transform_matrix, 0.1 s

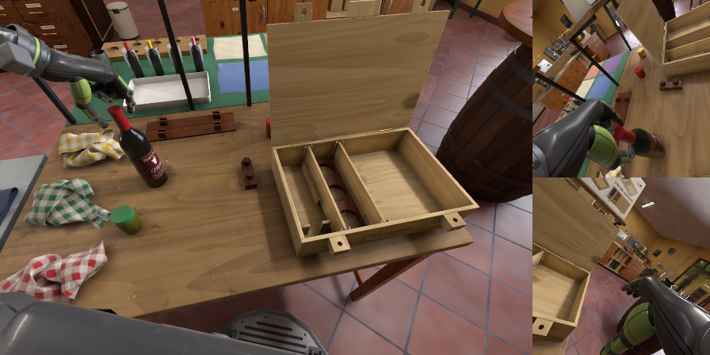R 404 -442 228, 41 4 -91, 90 11 41, 96, tips 15 -12 123, 21 106 124, 4 106 125, -13 107 122, -28 104 102. L 432 388 227, 0 0 -100, -88 47 0, 28, tips 15 -17 125, 15 -76 125, 6 -43 74, -10 -40 66, -22 -39 60. Base. Head 10 52. Camera 94 13 526, 61 11 -79, 17 -98 0
right matrix: -0.115 0.904 0.411 0.404 0.993 0.108 0.040 -0.442 -0.008 0.413 -0.911 0.228; gripper: 0.096; thumb: 0.015 -0.012 0.123; index: 0.021 0.106 0.124; middle: 0.004 0.106 0.125; ring: -0.013 0.107 0.122; little: -0.028 0.104 0.102
left matrix: -0.470 -0.883 -0.001 0.432 -0.883 0.470 -0.004 0.388 0.004 -0.001 -1.000 0.227; gripper: 0.028; thumb: 0.015 -0.017 0.125; index: 0.015 -0.076 0.125; middle: 0.006 -0.043 0.074; ring: -0.010 -0.040 0.066; little: -0.022 -0.039 0.060
base: 0.000 0.000 0.000
head: 0.176 0.908

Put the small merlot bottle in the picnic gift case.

right matrix: -0.115 0.905 0.410 0.403 0.993 0.108 0.042 -0.442 -0.006 0.412 -0.911 0.228
left matrix: -0.470 -0.883 -0.001 0.432 -0.883 0.470 -0.004 0.388 0.004 -0.001 -1.000 0.228; gripper: 0.026; thumb: 0.015 -0.020 0.125; index: 0.015 -0.074 0.125; little: -0.021 -0.039 0.059
